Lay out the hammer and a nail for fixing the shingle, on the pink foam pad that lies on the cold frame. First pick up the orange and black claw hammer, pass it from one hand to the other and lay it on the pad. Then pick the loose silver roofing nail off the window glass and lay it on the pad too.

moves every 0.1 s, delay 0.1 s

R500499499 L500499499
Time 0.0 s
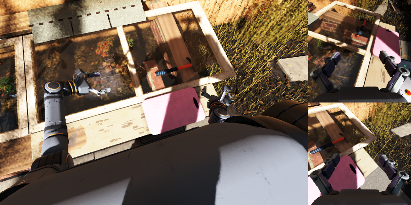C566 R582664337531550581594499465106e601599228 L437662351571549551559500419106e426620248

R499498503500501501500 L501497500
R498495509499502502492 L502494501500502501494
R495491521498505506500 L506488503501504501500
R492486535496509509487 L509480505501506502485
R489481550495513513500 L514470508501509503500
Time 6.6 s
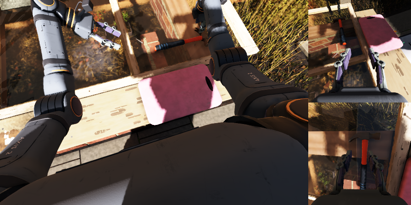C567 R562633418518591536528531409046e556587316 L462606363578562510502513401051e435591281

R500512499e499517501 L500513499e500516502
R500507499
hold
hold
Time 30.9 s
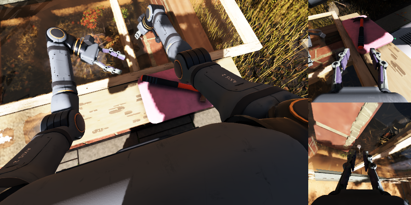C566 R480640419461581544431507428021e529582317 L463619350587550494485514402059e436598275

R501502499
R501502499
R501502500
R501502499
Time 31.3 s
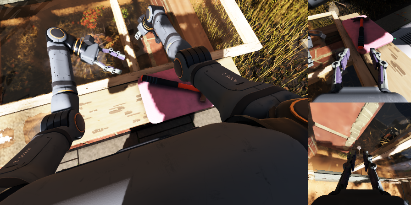C566 R480641419461581544431507428021e529581318 L463619350587550494485514402059e436598275

R501503499
R501503499
R501499498
hold
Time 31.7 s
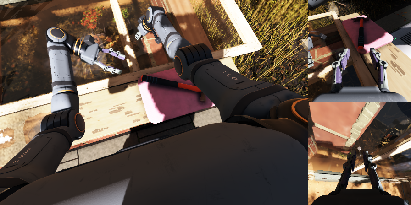C566 R480642420461581544431507428021e529579319 L463619350586550494485514402059e436598276

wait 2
R500499498
hold
R500499498500500500479
hold
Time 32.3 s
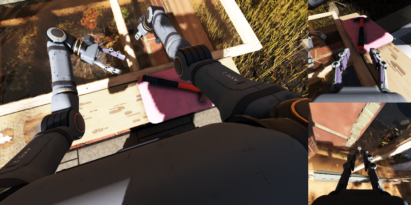C566 R480642419461581544431507428021e529580318 L463619350587550494485514402059e436598275

hold
hold
hold
hold
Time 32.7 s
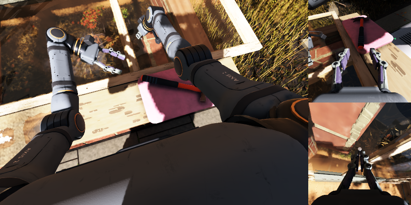C566 R480642419461581544431507428002e529580318 L463619350587550494485514402059e436598275

hold
hold
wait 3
R501495498
R501490498
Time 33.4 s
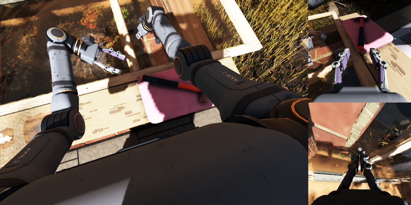C566 R480642419461581544431507428002e529580318 L463619350587550494485514402059e436598275

R501483497
R502477495
R501477495
hold
